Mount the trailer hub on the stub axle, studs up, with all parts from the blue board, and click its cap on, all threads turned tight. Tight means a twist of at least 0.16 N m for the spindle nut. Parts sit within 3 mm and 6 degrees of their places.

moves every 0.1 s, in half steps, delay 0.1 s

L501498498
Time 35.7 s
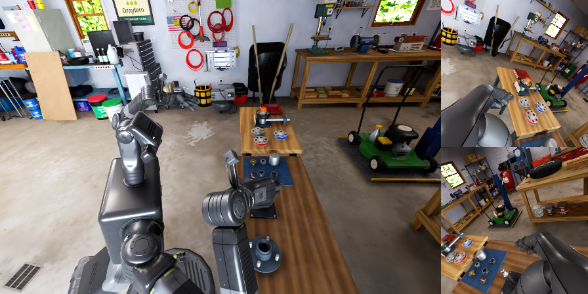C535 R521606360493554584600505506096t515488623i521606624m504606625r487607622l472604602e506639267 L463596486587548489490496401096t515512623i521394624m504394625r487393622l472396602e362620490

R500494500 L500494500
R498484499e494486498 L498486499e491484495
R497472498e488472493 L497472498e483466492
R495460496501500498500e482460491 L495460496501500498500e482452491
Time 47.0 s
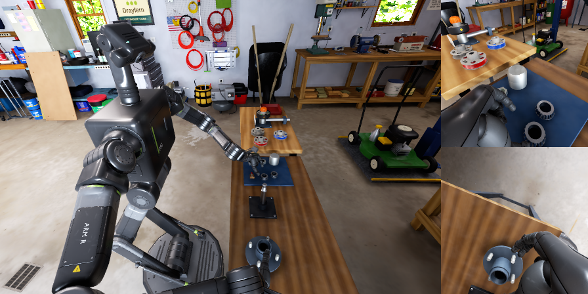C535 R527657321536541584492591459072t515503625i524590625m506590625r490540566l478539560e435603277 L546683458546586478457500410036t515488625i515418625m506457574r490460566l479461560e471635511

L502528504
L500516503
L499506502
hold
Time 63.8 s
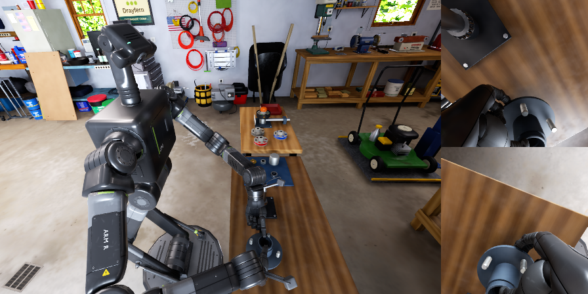C535 R530673337537542583491591459059t516514624i524590625m506587626r491541558l479541552e441615283 L532673358504541409498409459037t515484624i515409625m507456567r490459560l479460554e489636458

R508384557 L509386563t500495499m500500497l500500498e530468539
R509400576 L510402577t500494499m500499498l500499498e526470551
R512408588m500489498r500501499l500500499 L512410591m500499498r499499499e523472561
R513418600e572508531 L513422602e517474569
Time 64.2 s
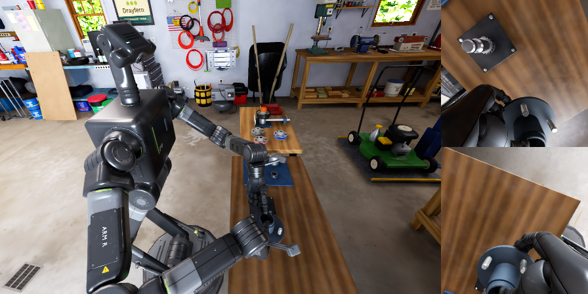C535 R532652348537542583491591458059t516514624i524590625m506587626r490542557l478542551e446612283 L534652368504540409498409459037t515485624i515409625m507456564r490459557l479459551e494631467

R514430608e581512543 L514432611r499499499e509476576
R515444614e585514554 L515444616r500499499e499478578
R515456616 L515458619e492480581
R513472612 L515474614e486484578
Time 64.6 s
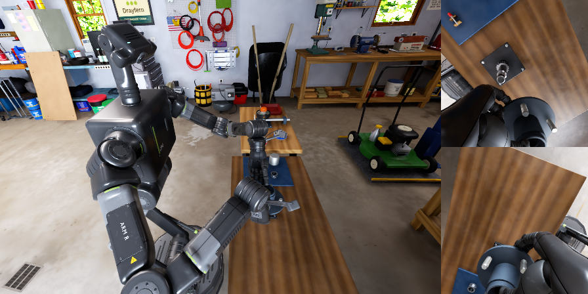C535 R535639369537542583492591458059t516514624i524590625m506586626r490542556l478542551e462614292 L537638390504540409498409460037t516485624i515409625m507455563r490458556l478458551e495627483

R512484601 L513486602
R508496577 L508498580
R504500549 L505502552
R500500526 L502502527
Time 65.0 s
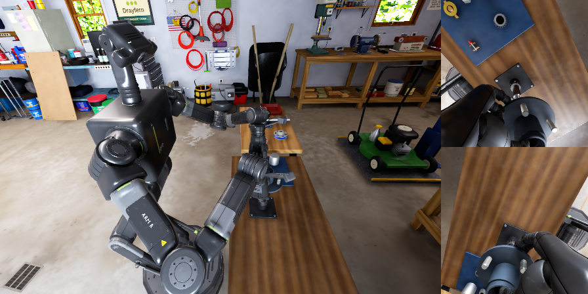C535 R538636389537542583492591458059t516514624i524590625m506587626r490542556l478542551e475618304 L540636410504540409498409460037t516485624i515409625m507455563r490457556l478458551e491625497

L498498509
Rt499508500i499490501m500490499r500501500
hold
hold
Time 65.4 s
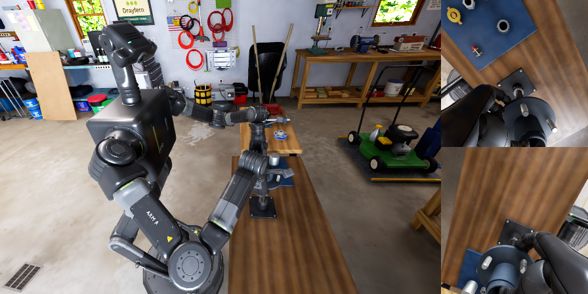C535 R539637393537542583492591458059t516514624i524590625m506587626r490543556l478542551e477619307 L541637413504540408498408460037t516485624i515409625m507455563r490457556l478458551e489626500

hold
hold
R496494499
R494494498
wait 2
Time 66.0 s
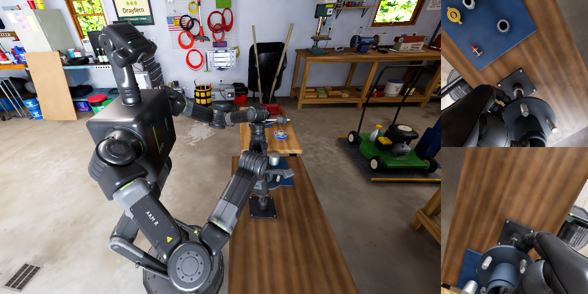C535 R539637393537541583492591459059t515514625i524591625m506587626r490543556l478542551e476619307 L541637413504540409498409460037t516485624i515409625m507455563r490457556l478458551e489626499

hold
R497498500 L498498503
R497504500 L498504503
R494514501 L498516503
R496526499 L496528502
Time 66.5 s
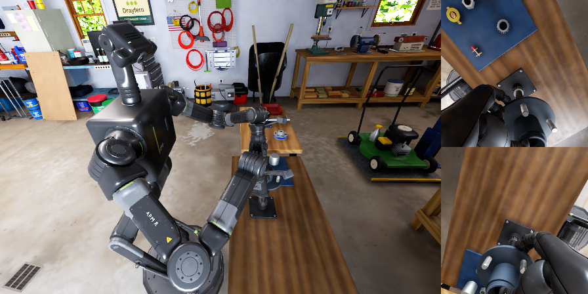C535 R539639393537541583492591459059t515514625i524590625m506587626r490543556l478542551e476619307 L541638413504540409497409460037t516485624i515409625m507455563r490457556l478458551e489626500

R496540499 L496542502
R496550499 L497550500
R496558499 L499558502
R497560498t498508499i500491500m500489498 L497560500
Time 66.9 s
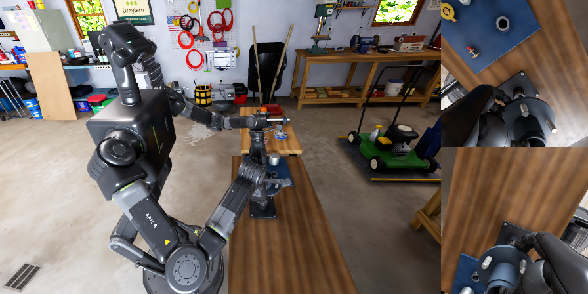C535 R539648393537541583492591459059t516514625i524591625m506587626r490543556l478542551e474622307 L541648413504540409498409460037t515485624i515409625m507455563r490457556l478458551e486629500

R496560499 L496562502
R496560499 L496560502t499494499
R496554499 L496556502
R496546499 L497548500
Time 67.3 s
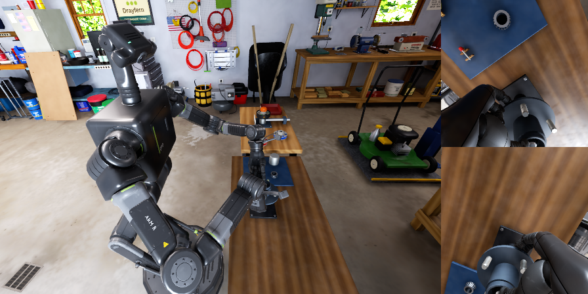C535 R539662393537541583492591459059t515514625i524590625m506587626r490543556l478542551e470627307 L541661413504540408498408460037t515485624i515409625m507455563r490457556l478458551e482634500

R496534499 L499536502t500494500
R498522499 L496524502
R498510499t500508499i500490501m500490499 L498512503t501494500
R497504500 L496504502
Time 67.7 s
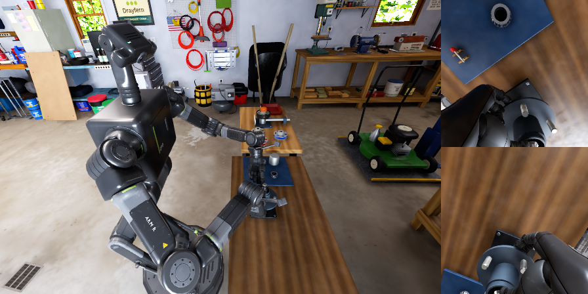C535 R539669393537541583492591459059t514514625i524590625m506587626r490543556l478542551e468630308 L541669413504540408497408460037t514485624i515409625m507455563r490457556l478458551e479636499

R496498499m500489498
L497498500504500501500
hold
L497498500503500500500
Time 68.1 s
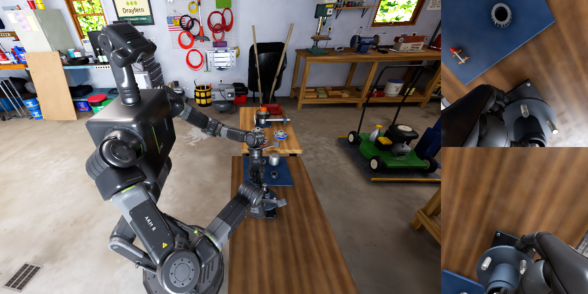C535 R538670393537541583492591458059t515513625i524589626m507586626r490543556l478542551e468630309 L541669413504541409498409459038t515486624i515410626m507455563r490457556l478458551e479637499

L497498500
hold
R499500502t500505499i500496500m500495499 L498500499t500496500i500505500
Rt499500500i500500501m500499500 Lt500499500i500499500
Rt500499500i500501500m500501500 Lt500501500
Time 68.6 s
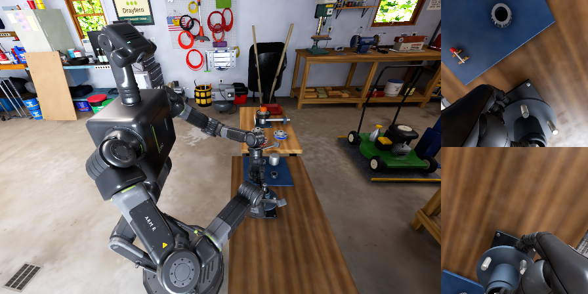C535 R539670393537542583492591458059t515512625i524589626m507585626r490543556l478542551e468630309 L541670413504541409497409459038t515486624i515411626m507455563r490457556l478458551e479637498

Rt500499500i500502500m500502500 Lt500501500i500498500
Rt500498500i500502500m500502500 Lt500502500i500498500
Rt500497500i500502500m500503500
Rt500497500i500503500m500503500 Lt500501500
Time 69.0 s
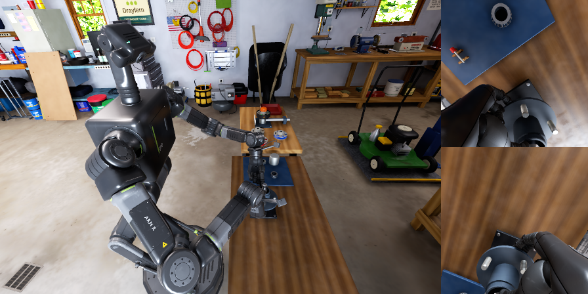C535 R539670393537542583492590458064t515510624i524592626m507588625r490543556l478542551e468630309 L541670413504541409497409459042t515489624i515408626m507455563r490457556l478458551e480637498

Rt500494500i500501500r500498503l500499504 Lt500501500i500501500
Ri500499500 Li500502500
R497498500t500494500i500497500l501499502 Li500504500
Rt500495500i500496500r500500502l501499501 Lt500502500m500500502r500501501l500501501
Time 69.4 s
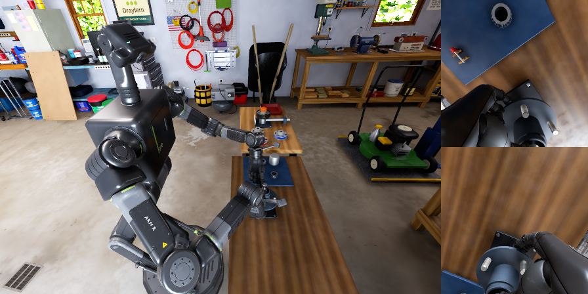C535 R539670393537542583492590458070t515507625i524593626m507590625r490541558l478541554e468630309 L541670413504542409497409458044t515490625i515408626m507455563r490457556l478458551e480637498

Rt500495500 Lt500503500m500501503r500501502
R497496500 L499498504l500500501
R498496496 L498498509l501500501
R497498488t501496500 L499498520
